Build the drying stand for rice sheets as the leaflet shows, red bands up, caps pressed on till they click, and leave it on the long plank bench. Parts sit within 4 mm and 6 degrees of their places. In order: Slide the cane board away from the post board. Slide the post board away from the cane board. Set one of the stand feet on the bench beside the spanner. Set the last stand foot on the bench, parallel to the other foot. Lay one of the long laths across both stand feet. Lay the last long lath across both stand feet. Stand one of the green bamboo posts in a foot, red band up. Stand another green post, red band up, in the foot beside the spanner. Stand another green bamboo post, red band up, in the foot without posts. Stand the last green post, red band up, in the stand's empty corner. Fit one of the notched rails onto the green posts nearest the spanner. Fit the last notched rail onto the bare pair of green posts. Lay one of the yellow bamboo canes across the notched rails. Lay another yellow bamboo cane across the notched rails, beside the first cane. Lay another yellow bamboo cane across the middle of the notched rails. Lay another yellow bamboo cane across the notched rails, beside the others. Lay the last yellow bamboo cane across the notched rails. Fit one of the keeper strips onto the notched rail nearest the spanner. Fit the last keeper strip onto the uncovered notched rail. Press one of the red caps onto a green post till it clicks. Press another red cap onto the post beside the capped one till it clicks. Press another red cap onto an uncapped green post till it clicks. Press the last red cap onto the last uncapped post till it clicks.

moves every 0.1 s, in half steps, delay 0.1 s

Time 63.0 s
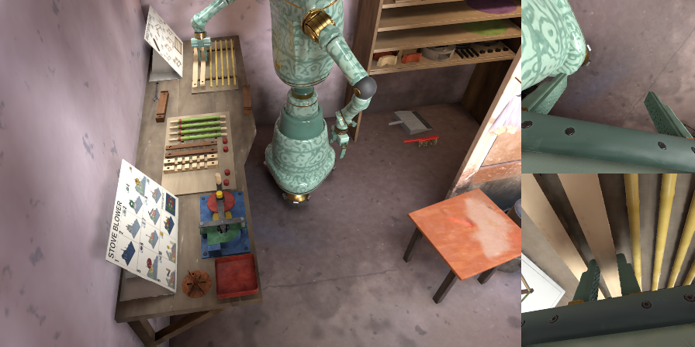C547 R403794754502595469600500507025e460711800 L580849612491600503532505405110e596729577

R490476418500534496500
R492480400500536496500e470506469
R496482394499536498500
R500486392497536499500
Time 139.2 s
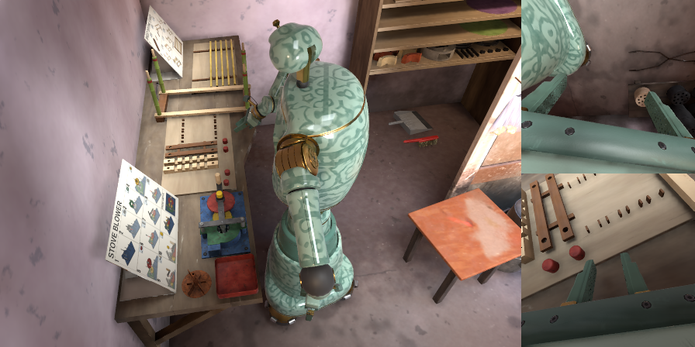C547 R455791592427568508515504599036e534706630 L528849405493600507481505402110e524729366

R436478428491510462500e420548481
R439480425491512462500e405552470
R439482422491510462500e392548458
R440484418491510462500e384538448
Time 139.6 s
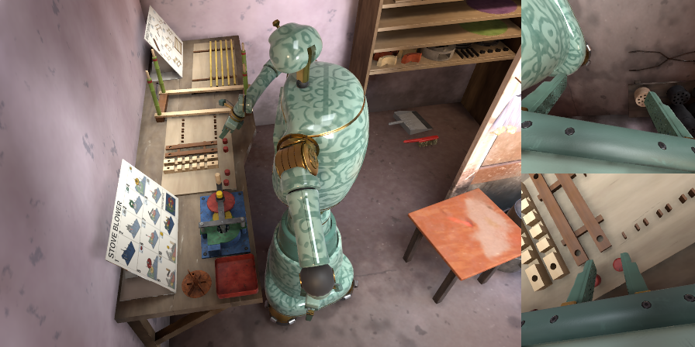C547 R441787575449585508523505597036e516717626 L528849405493600507481505402110e524729366

R441486416490512464500
R444486416490512464500
R445486415490510464500
R447486416491510465500
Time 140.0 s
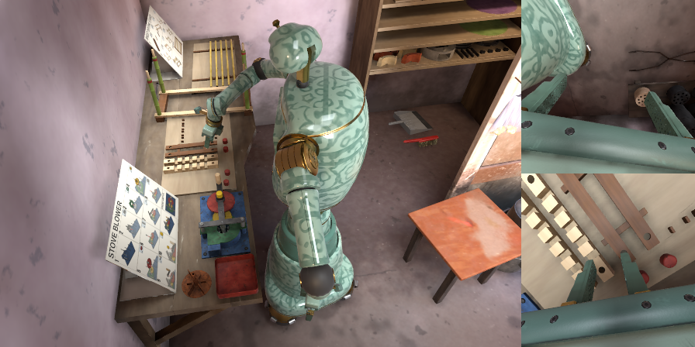C547 R427784557475597505532504595036e490724612 L528849405493600507481505402110e524729366

R448486423492512468500
R459488438493510475500
R471492457496506483500
R486496479497502492500
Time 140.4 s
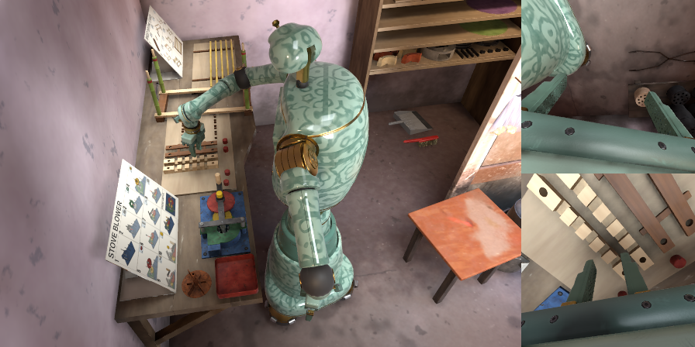C547 R417781541498600501540500592036e471722593 L528849405493600507481506402110e524729366

R497498494
hold
hold
hold
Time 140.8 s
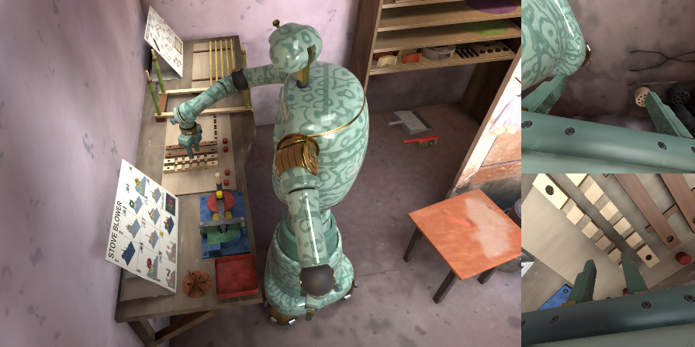C547 R416781540500600500540501592036e468722590 L528849405493600507481506402110e524729366

hold
B500498502
B500492508
B500483517
B501474526
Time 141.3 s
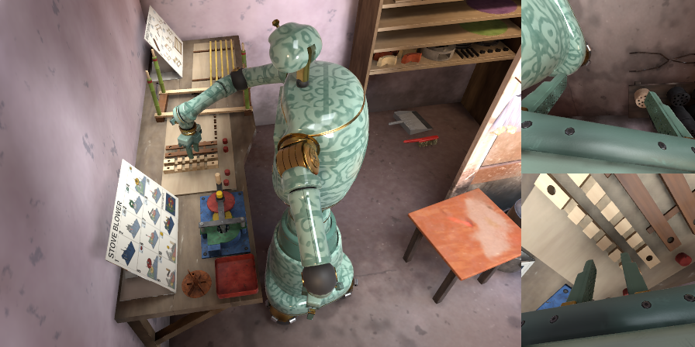C547 R415781540500600500538500592036e468722591 L530849407493600507483506402110e526729368

B501466533
B501459540
B502453546
B503448551
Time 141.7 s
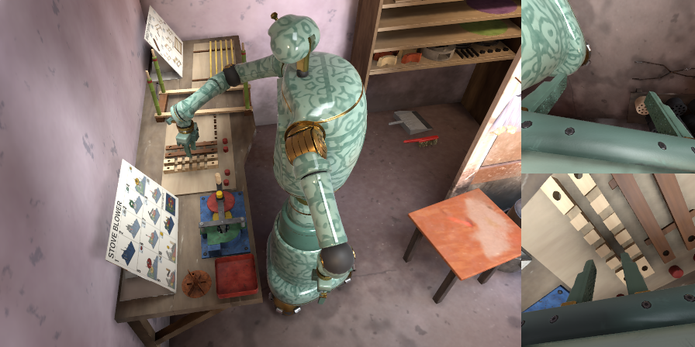C547 R412781542500600500528500596036e459722598 L540849423493600506494506400110e540729382

B503445555
B503443556
B503443556
B503445554
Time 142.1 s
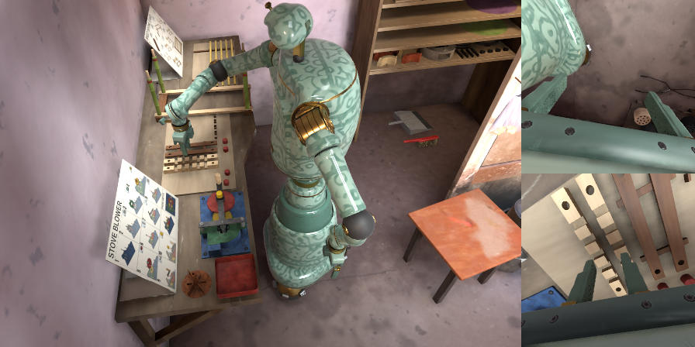C547 R406781546500600499511501599036e444722608 L553849450492600505511506401110e559729408

B502448551
B502452547
B502458541
B501465535
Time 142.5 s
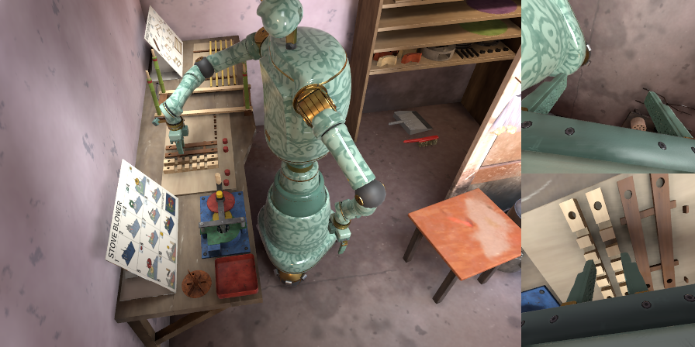C547 R401781548500600499496501600036e428722615 L560849475491600503526505404110e573729436

B501473527
B500481518
B500490509
hold
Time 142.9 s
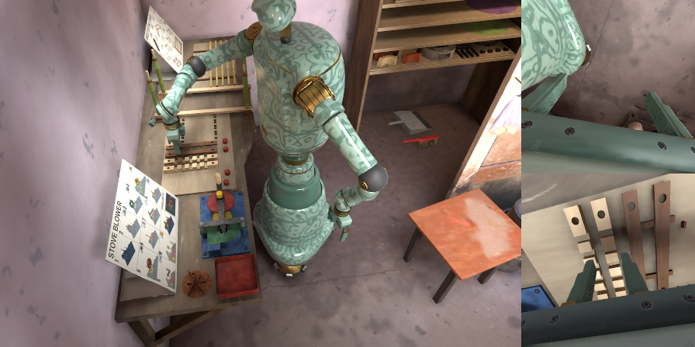C547 R398781548500600499489501599036e419722618 L562848488491600502533505406110e579729452

hold
hold
hold
hold
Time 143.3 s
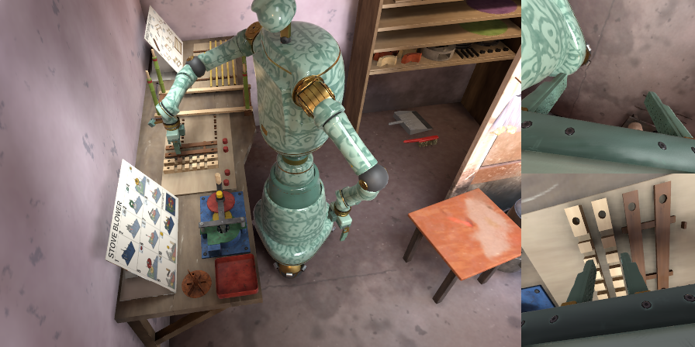C547 R398781548500600499489501599036e418722618 L562849488491600503533506406110e579729453

hold
R504502501
R518514503
R533530504
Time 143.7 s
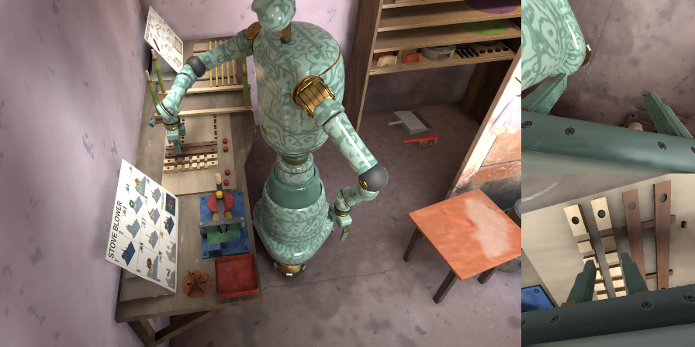C547 R399781548500600499489501599036e418722618 L562849488491600503533506406110e579729453

R542542508
R546550507502500499500
R531550505
R513546502
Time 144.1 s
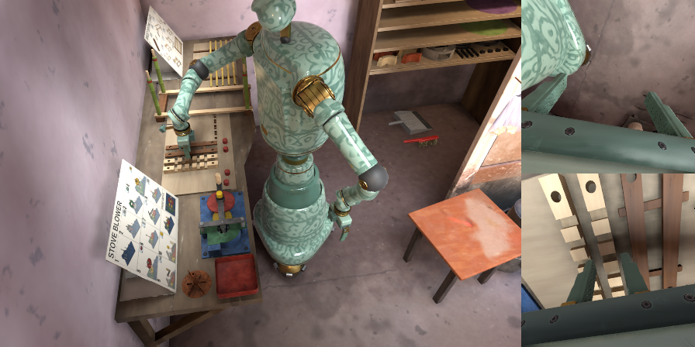C547 R408791550500600500489500599036e421727620 L562849488491600503533506406110e579729453

R504542501
R502536499
R500520500
hold
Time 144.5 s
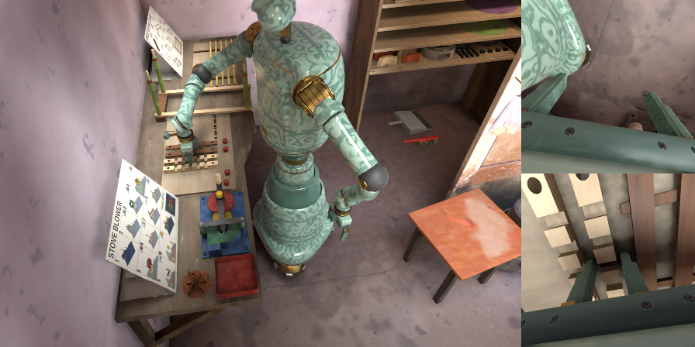C547 R408800550500600500489500599036e423732619 L562849488491600503533506406110e579729453

hold
hold
R500500500500500500464
hold
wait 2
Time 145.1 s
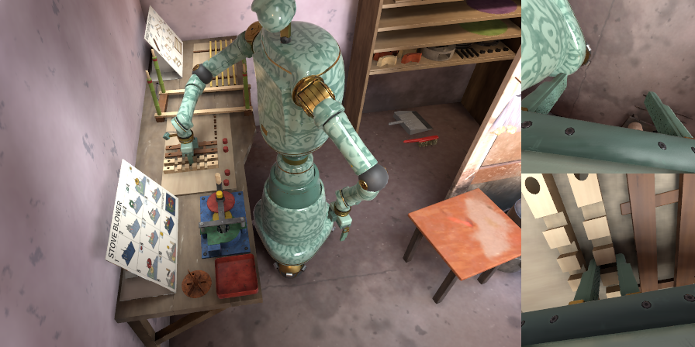C547 R408800550500600500489500599023e424732619 L562849488491600503533506406110e579729453

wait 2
R501476502
R501452502500502500500
R496438514502512499500
R492434530504522499500
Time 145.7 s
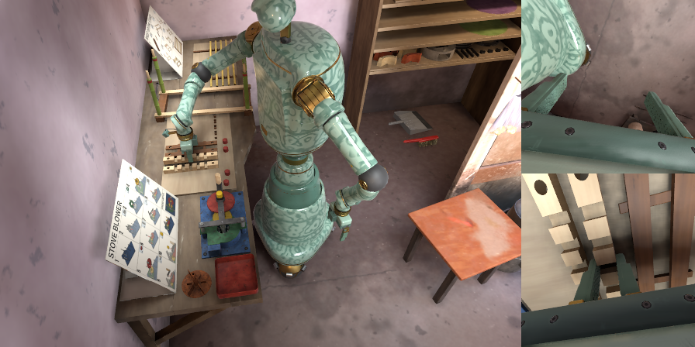C547 R408795550500600500489500599023e422730620 L562849488491600503533506406110e579729453

R484434551506528498500
R478438572508532498500
R476444583508534498500
R473448588508534498500
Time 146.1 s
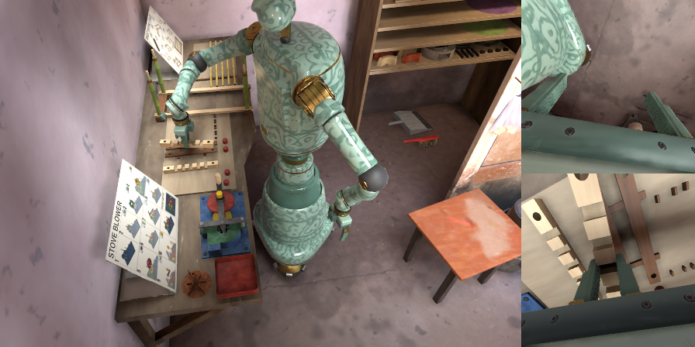C547 R405781561501600504510496599023e419721630 L562849488491600503533506406110e579729453

R471450589507534496500
R471452589507534496500
R469452589505534496500
R469452589505536496500
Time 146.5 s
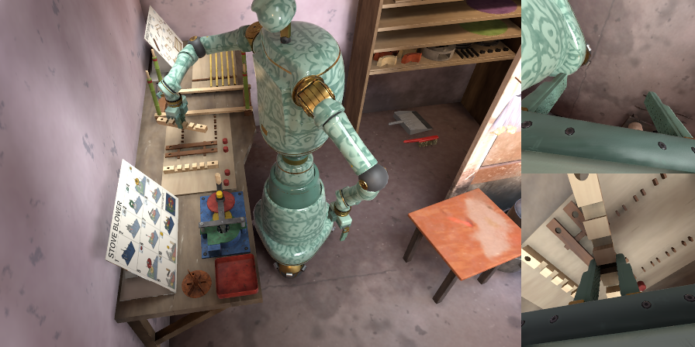C547 R399770580504600508535491593023e419711644 L562849488491600503533506406110e579729453

R469454589503536497500
R469456587501536497500
R466454586502536499500
R466454586502536499500
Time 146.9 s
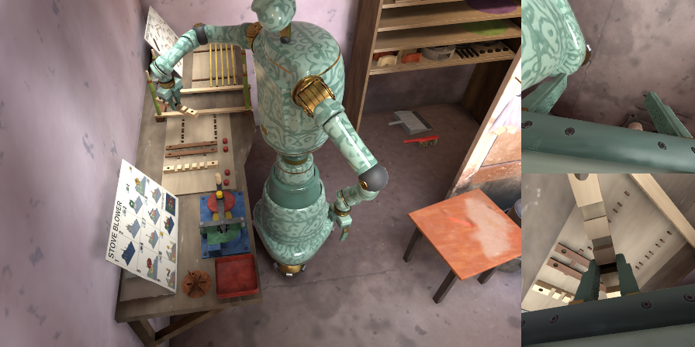C547 R392760599508599508559489580023e424703658 L562849488491600503533506406110e579729453

R466454586500534500500
R465454584501534502500
R465454584501534502500
R465456584499532503500
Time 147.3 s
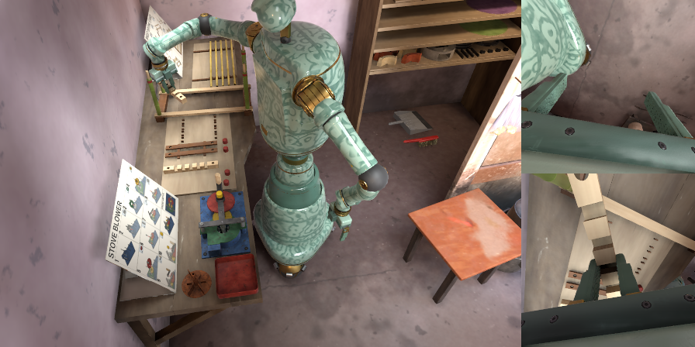C547 R384750618509599506578489562023e429696667 L562849488491600503533506406110e579729453

R464456587499530504500
R464454587500528506500
R464456585500528506500
R464456585500528506500
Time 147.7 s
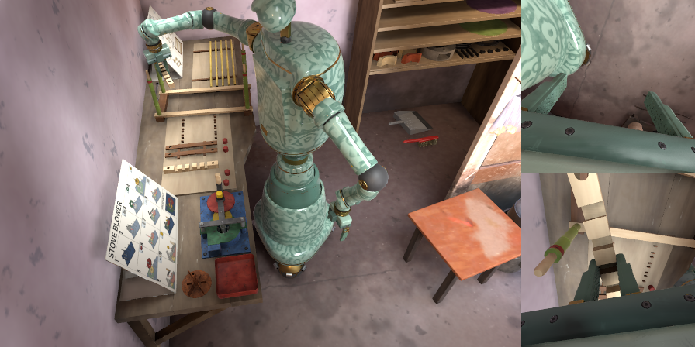C547 R376740637508600502591492541023e434693672 L562849488491600503533506406110e579729453

R464458587500528506500
R464460585500528508500
R467470575500528508500
R473480561502526506500
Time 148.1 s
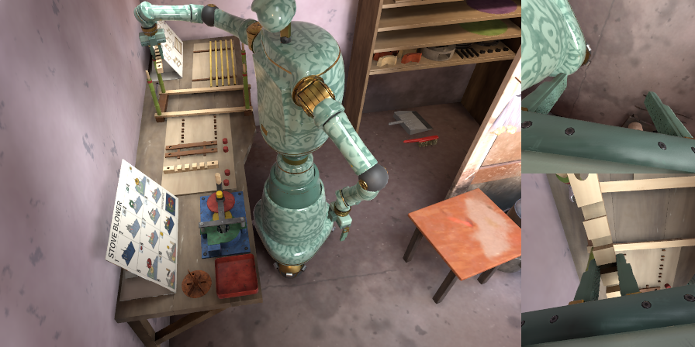C547 R368730657503600500598497521023e435690673 L562849488491600503533506406110e579729453

R484498534503518503500
R493510511501510504500
R498510501
hold
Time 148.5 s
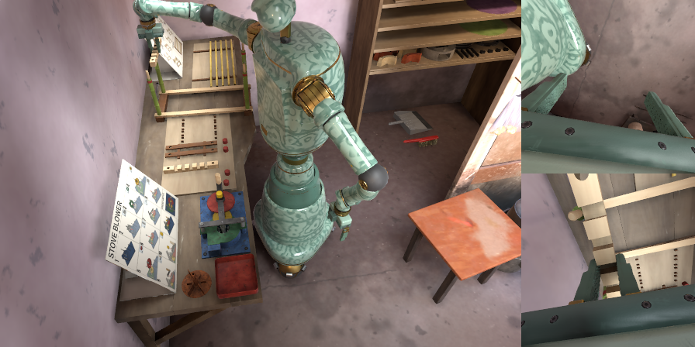C547 R364729665500600500600500506023e434690673 L562849488491600503533506406110e579729453

hold
R490500487
R478500471501500497500
R469500461501498497500
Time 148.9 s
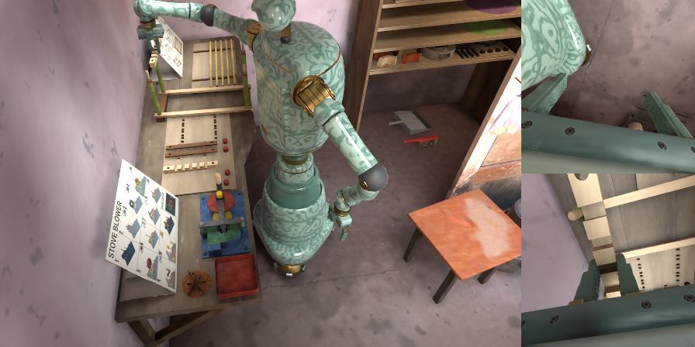C547 R363730664500600500600500506023e433690672 L562849488491600503533505406110e579729453

R467500460502498499500
R479504473
R491512490
R497516499
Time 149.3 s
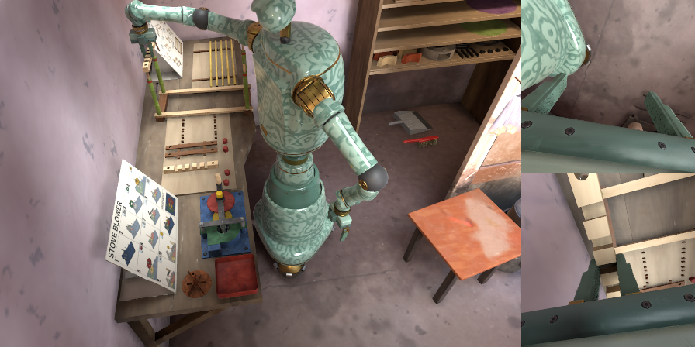C547 R357731657502600501600498507023e427690664 L562849488491600503533506406110e579729453

R500514500
R502508499
R502502499
hold
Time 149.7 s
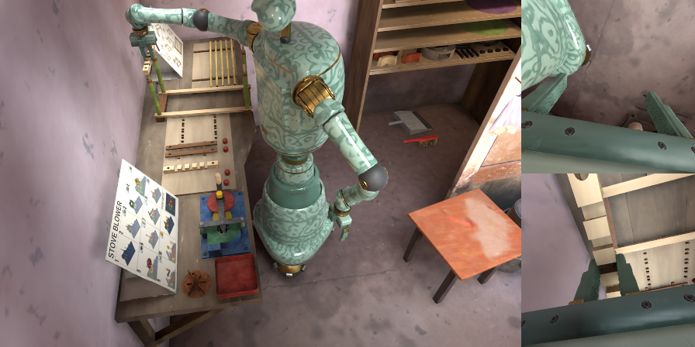C547 R356734656501600501600499507023e427691664 L562849488491600503533505406110e579729453

hold
R500512500
R500526500
R500530500
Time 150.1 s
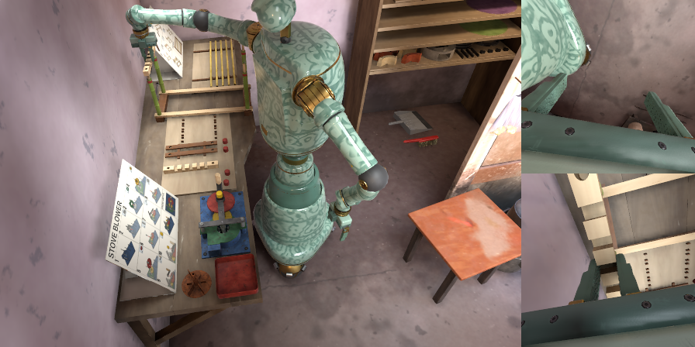C547 R356736656501600501600499507023e427691664 L562849488491600503533506406110e579729453

R501528502
R502526499
R502520499
R502512499
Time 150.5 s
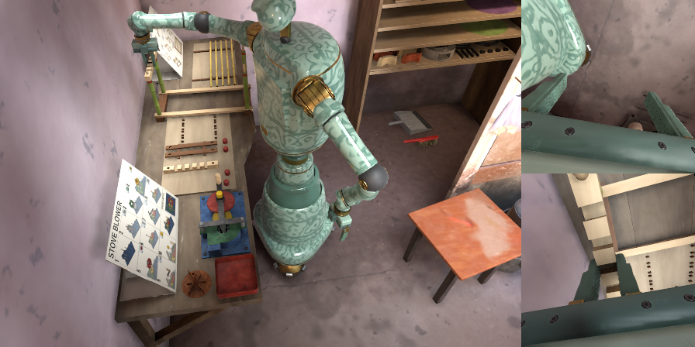C547 R357742656501600501600499507023e427694665 L562849488491600503533506406110e579729453

hold
hold
R499506503
hold
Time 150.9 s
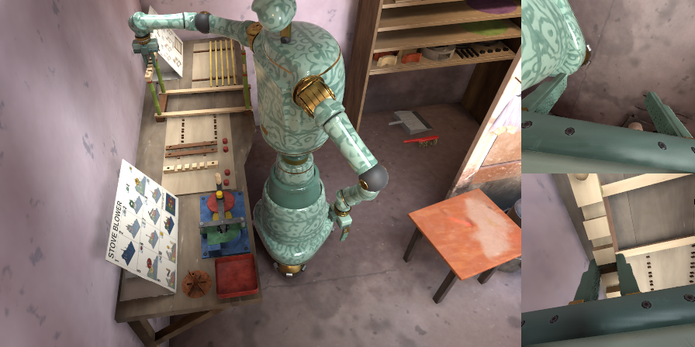C547 R357742656501600501600499507023e428694665 L562849488491600503533506406110e579729453

hold
R502506499499500498515
hold
R500502500
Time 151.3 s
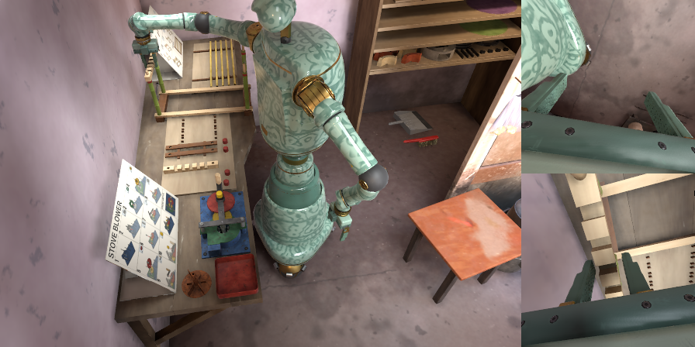C547 R357743656501600501600499507038e428695665 L562849488491600503533506406110e579729453

hold
hold
hold
hold
R500476500
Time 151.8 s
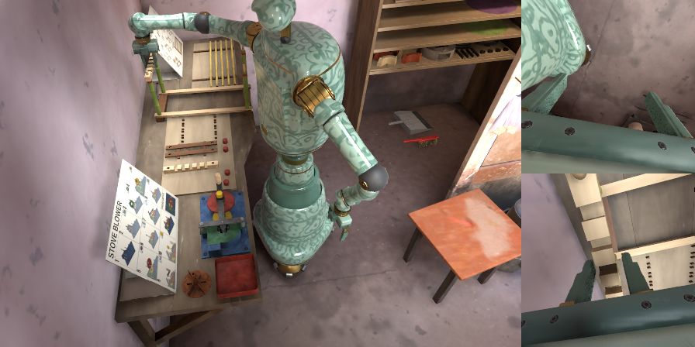C547 R357743656502600501600498507038e427695665 L562849488491600503533506406110e579729453

R501452497500496500500
R510448486501484502500
R521458473501474502500
R538476453501468502500
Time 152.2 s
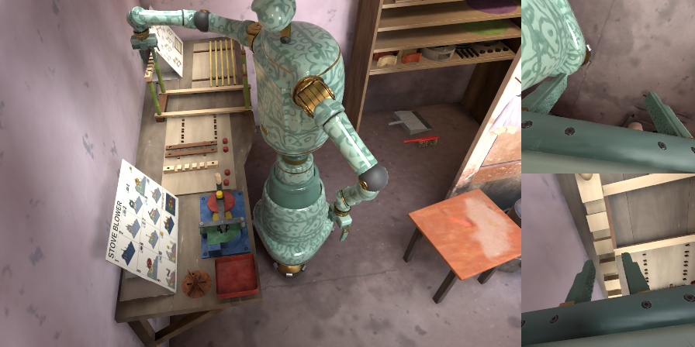C547 R357735655501600501599499512038e428692665 L562849488491600503533505406110e579729453

R552496431499464503500
R556514418499466503500
R555526414499470503500e519504519
R550536411497472503500
